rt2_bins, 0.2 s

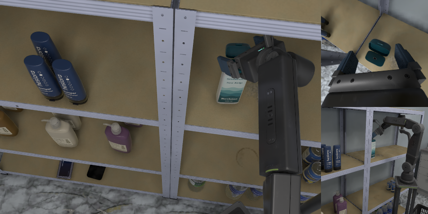R 334 -219 1258, 74 -3 -67, -4 -100 0, 94. Camera 26 203 2036, 35 -22 -91, -56 -83 -2

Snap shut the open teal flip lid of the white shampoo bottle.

0 147 123 116 128 129 136 0
